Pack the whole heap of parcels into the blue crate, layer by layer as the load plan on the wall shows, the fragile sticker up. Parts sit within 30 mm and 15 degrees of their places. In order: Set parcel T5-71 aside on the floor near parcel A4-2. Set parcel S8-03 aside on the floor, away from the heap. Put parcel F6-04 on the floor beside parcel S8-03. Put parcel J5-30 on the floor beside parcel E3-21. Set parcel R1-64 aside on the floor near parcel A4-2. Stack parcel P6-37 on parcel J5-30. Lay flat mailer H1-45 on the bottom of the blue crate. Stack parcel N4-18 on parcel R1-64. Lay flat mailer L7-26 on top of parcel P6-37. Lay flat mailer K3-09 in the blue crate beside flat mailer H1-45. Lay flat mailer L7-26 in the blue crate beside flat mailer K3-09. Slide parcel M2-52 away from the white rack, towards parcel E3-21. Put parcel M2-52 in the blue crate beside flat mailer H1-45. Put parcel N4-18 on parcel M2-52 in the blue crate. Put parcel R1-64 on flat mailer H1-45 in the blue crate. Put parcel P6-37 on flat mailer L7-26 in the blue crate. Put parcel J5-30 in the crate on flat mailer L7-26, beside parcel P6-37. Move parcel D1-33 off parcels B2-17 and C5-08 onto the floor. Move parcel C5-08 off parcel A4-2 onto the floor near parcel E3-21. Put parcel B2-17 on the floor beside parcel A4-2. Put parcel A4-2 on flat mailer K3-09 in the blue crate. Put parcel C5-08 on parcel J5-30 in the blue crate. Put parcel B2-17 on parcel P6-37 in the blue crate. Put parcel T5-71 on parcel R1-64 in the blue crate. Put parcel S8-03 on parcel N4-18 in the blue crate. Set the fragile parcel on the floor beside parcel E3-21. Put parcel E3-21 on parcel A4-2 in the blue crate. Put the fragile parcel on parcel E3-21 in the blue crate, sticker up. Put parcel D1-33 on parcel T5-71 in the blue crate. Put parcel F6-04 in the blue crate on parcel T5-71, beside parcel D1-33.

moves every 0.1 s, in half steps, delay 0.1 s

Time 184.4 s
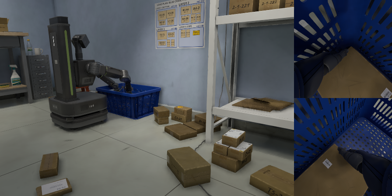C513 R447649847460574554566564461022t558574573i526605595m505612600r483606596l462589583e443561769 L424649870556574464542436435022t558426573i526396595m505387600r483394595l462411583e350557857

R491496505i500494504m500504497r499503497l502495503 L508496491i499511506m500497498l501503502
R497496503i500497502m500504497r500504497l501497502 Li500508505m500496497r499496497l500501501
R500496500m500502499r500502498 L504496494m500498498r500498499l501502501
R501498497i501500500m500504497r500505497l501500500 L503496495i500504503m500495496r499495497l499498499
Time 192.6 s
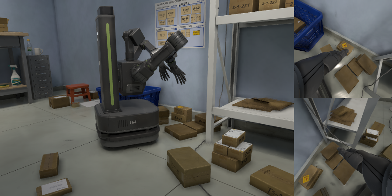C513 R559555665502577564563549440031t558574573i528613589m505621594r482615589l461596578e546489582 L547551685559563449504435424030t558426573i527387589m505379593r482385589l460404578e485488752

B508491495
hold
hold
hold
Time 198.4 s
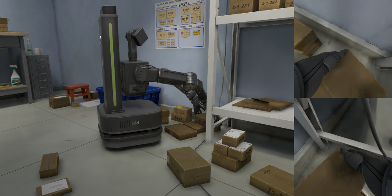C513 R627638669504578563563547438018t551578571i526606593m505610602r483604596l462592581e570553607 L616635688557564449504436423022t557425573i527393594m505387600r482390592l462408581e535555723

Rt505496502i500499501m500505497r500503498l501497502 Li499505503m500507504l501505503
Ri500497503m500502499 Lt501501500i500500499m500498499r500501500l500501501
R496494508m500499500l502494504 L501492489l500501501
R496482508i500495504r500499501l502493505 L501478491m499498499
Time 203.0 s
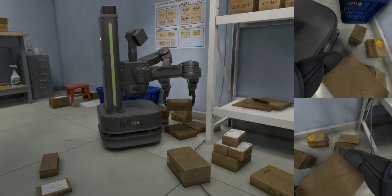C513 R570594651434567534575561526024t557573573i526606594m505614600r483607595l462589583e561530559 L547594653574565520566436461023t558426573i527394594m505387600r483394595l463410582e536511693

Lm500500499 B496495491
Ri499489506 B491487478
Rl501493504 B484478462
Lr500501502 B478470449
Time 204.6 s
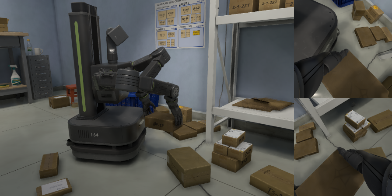C513 R532594552459566563578561486024t557573573i527606594m505614600r483607595l462590582e480530477 L513594565574564481539436434023t558426573i526394594m505387599r483394595l462410583e523511606

Lr501502502
hold
hold
R496504495501504504500 L515502489499504496500i500508504l503510504
R502510480501510504500 L525508479499510496500
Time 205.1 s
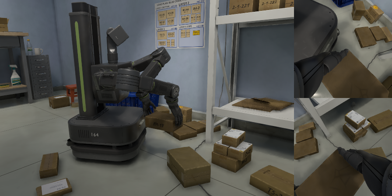C513 R533594552459566563578561486024t557573573i527606594m505614600r483607595l462590582e480530477 L514594565574565481539436434023t558426573i526394594m505387599r483394595l462410583e524511606

R516520453501520504500 L543518458497520497500e509528495
R526530428503530503500 L562528439497530497500r500501501e516546497
R536538408503538503500 L576536424497538497500e520564496
R541544396503544501500 L585542414496544495500e523576499
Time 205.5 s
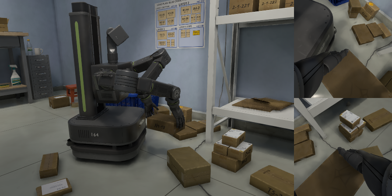C513 R536596546464566566576562480024t557573573i526606594m505614600r483607595l462590582e478531475 L518596561572565475534436431023t558426573i526394594m505387600r483394595l463411582e525514606

R543548390501548502500 L591544408496546495500e524588502
R545548388501548502500 L595544405496548495500i500508505l502509505e520592502
R545548390501548504500 L597544404494548496500e515598501
R544548392503548503500 L597542404494548496500r500502500e511602501
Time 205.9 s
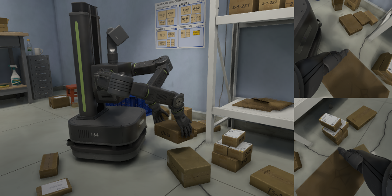C513 R544603529481566572569561462024t557573573i526606594m505614600r483607595l462590582e472535472 L529603547564565459517436425023t558426573i527394594m505387599r483393595l463410582e528527605

R541544402503546501500i499488506e495518497 L590540411494546496500i500509505e504604501
R537540416503542501500 L583538419497540497500l502509506e496598495
R526540440503532501500 L564538438495530497500e492588496
R517540463503520501500r500499501 L542540456495520497500i500509505e489580499
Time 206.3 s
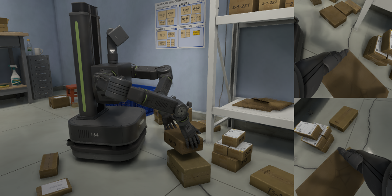C513 R551610512498566575558562447024t557573573i526606594m505614600r483607595l462590582e471538471 L542609533552565445498436423023t558426573i527394594m505386599r483393594l462410582e529541605

R508542485 L525540475r499502502e489572497
R502542499 L514542485i500509505e487566500
R497542505i500487506 L508540491l502510505e488558502
R497536509 L504534492e488548502
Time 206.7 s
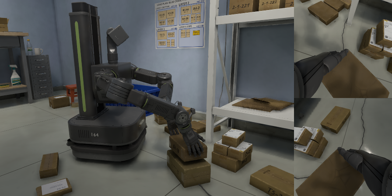C513 R554616507505566575553562442024t557573573i526606594m505614600r483607595l462590582e472540472 L547616528548565441492436424023t558426573i527394594m505387599r483394595l462409582e528553605

R497526509r501499500 L502522493l503510505
Ri499487507 L502512493r500501501
hold
R496502512503500501500r500499500
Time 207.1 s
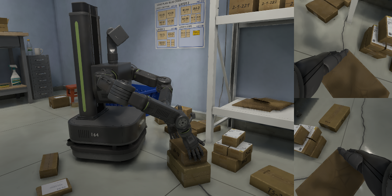C513 R554621506505566575553562442024t557573573i527606594m505614600r483606595l462590583e474542473 L547621528548565440491436424023t558426573i526395594m505387600r482394595l462410583e526558606

Rl501494504 Lr501501500l503509504
hold
Ll502509504
Ri499491505m500502498r499502499l501496502 Li500505503m500497498r500498499l501506503
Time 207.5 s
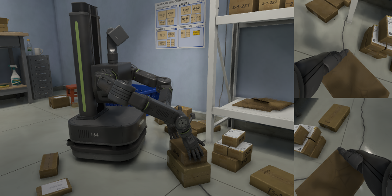C513 R554621506505566575553562442024t557573573i527606594m505614600r483606595l462590583e474542473 L547621528548565440491436424022t558426573i527395594m505387600r483394595l463410582e526559606

R497500509r499503499 L503496495i500504502r500497498
R498500507i500493504m500504497r499504498l500498501 L501496497i500503502m500497498r499496498l501505503
R499498503i500495503m500504497r500504497l500499500 L501496502i500501500m500496497r499496497l500503502
R500498500m500502498r500502499 L499498504i500501501m500498498r499498499
R501498496i501499501m500504497r500504497l499502498 L500498506i501497498m500496496r500496497l500500501
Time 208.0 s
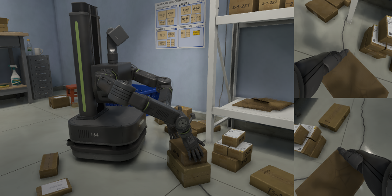C513 R554621506505566575553562442026t557573573i526607593m505617597r482611592l462591582e474542473 L547621528548564440491436424025t558426573i527393594m505383597r482389593l462409581e526558606

R503496495i501498502m500501499r500501499 L498496507i501498499m500499499r500499499l500501501
R503492495i501502499m500503498r500502498l499504497 L498492507i501495496m500497498r500498498l500498499
R501484497i501503498l499504497 L499484504i500495496l500497498
R499464498i501505496 L499466503l499496497e508472499
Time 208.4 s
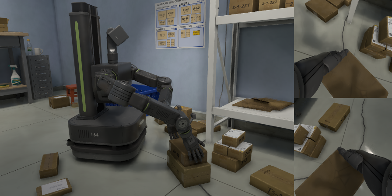C513 R555621506505565576553563443027t557573573i527607594m505620594r482613590l461593580e474543473 L547620529548563439491435425028t558426573i528391592m505380594r482387591l461409582e527558607

R500444500i500505496 L499446503l499497497e512452498
R500430500 L501430502l499498498e514434497
R499422503i500502498 L501424502e513430500
R497416503500502500500 L499414504500502500500l500499499e513422506
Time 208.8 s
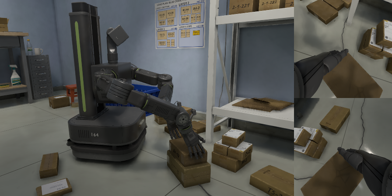C513 R555614506505565576553563443031t557573573i528613589m505622593r482614589l460596577e472540472 L547614529548563439491435425031t558426573i527387589m505378593r482386589l460405578e529553608

R492412513500504500500 L496412514500504500500e515416512
R480430536500510500500 L491430537500510500500
R468456561500516500500 L486458564500518500500
R455478591500524500500 L482480590500526500500
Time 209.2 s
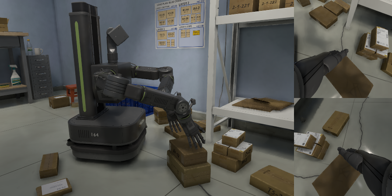C513 R554602507506565576552563441032t557573573i528613588m505622593r482614589l460596577e468535471 L546602531547563438489435425031t558426573i527387589m505378593r482386589l460404577e531540610

R447490611502530499500 L478490611500532500500e537452610
R441494625503534501500 L476496622500534500500e534458626
R436496631504534501500 L474498629500536500500
R435496634504536501500 L472500630500536500500
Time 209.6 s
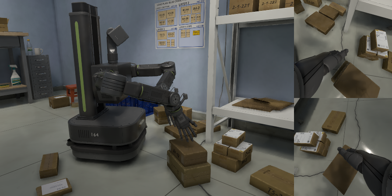C513 R547600522517565574543563435032t557573573i528613588m505622593r482614589l460596577e467533470 L543599546538563432478435428031t558426573i527387589m505378593r482386589l460404577e537533625

R436498636504536499500e560498526 L470500630501536502500
R438496637504536499500e581500540 L469502628501538502500
R440496636504536499500 L471500626501538502500
R441496632504536499500 L472500623502536499500
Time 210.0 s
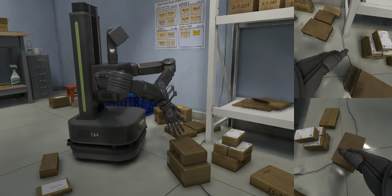C513 R538599543530565570530563428032t557573573i528613588m505622593r482614589l460596577e474532473 L539599565524563426465434433031t558426573i527387588m505378593r482386589l460404577e540530646

R445496624504534499500 L473500615502534499500e470488637
R456498601504528499500e601502580 L478500592500528500500e467488610
R469498576504520499500e579488573 L482500567500520500500e472492579
R481498544502512499500e548484549 Le483498550
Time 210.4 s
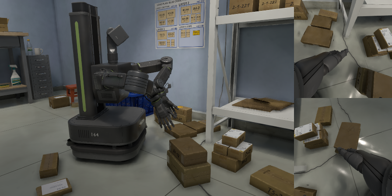C513 R530599562543564564517564425032t557573573i528613588m505622593r482614589l460596577e491534484 L535599583511563423453435440031t558426573i527387588m505378593r482386589l460404577e536528668

L494498519
R496498508
hold
hold
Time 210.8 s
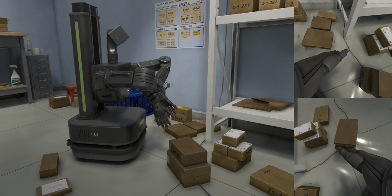C513 R528599567546563562513565425032t557573573i528613588m505622593r482614589l460596577e497532490 L533599588507563423450435443031t558426573i527387588m505378593r482386589l460404577e534528674

hold
B501501503
B502502511
B505504522
B508507535
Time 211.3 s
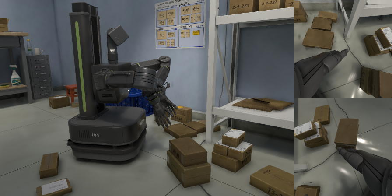C513 R528599569546563563514565425032t557573573i528613588m505622593r482614589l460596577e499532491 L534599590508563423451435442031t558426573i527387588m505378593r482386589l460404577e533528675

B510509546
B512511557
B513512565
B515514572
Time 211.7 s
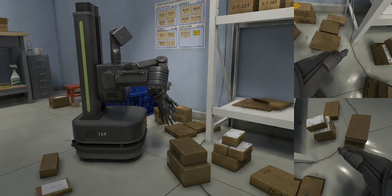C513 R536599583537563568523565427032t557573573i528613588m505622593r482614589l460596577e516532503 L538599605517563424459435436031t558426573i527387588m505378593r482386589l460404577e527528690

B516515576
B517516579
B516516581
B516516580
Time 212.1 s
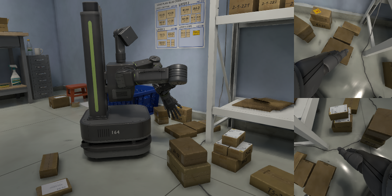C513 R544599610522563575538565434032t557573573i528613588m505622593r482614589l460596577e542532527 L542599632533563430474435429031t558426573i527387588m505378593r482386589l460404577e512528712

B516516577
B515514572
B514513566
B512511557
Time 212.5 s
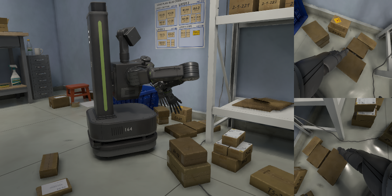C513 R546599640504563577552565444032t557573573i528613588m505622593r482614589l460596577e563532559 L539599660548563439490435425031t558426573i527387588m505378593r482386589l460404577e492528732

B510509547
B507507536
B505505525
B503502513
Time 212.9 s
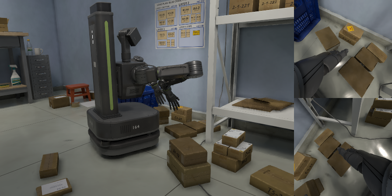C513 R544599658493563577560565452032t557573573i528613588m505622593r482614589l460596577e572532580 L534599678556563447501435424031t558426573i527387588m505378593r482386589l460404577e477528742

hold
hold
hold
hold
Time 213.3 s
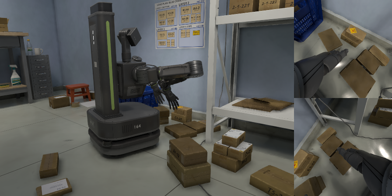C513 R543599661491563577561565454032t557573573i528613588m505622593r482614589l460596577e573532584 L533599680558563448503435424031t558426573i527387588m505378593r482386589l460404577e475528743

R513502502 L513502502
R531504504 L531504504
R564508508501500502500 L563508506
R592512511501498502500 L594512511
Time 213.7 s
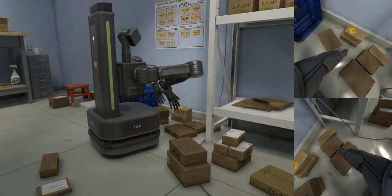C513 R546599661491563577561565454032t557573573i528613588m505622593r482614589l460596577e573532583 L536600681558563448503435424031t558426573i527387588m505378593r482386589l460404577e476528743

R618516513e497498453 L620514512e561504467
R633516514e497496461 L633514514e568506458
R642516514e497498473 L640514514e573508452
R645516512e498500482 L644516515
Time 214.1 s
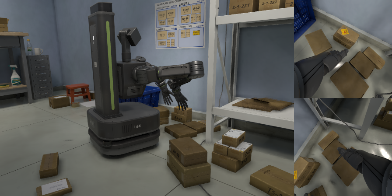C513 R563602664490563577560565454032t557573573i528613588m505622593r482614589l460596577e573532576 L553602682557563448503435424031t558426573i527387588m505378593r482386589l460404577e484529739

R648516514e500504494 L645516517499498498500
R645518512e501506510 L644518515
R637524513e503514522 L636524515
R625536513 L623536514501498497500
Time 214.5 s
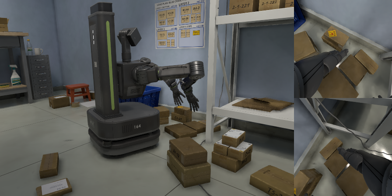C513 R585605666489563577560566455032t557573573i528613588m505622593r482614589l460596577e573532575 L575605684557563448503434425031t558426573i527387588m505378593r482386589l460404577e495532731

R594562511 L594562511
R563588506499500498500 L563588506
R535610503 L535610503
R515620501 L515618501
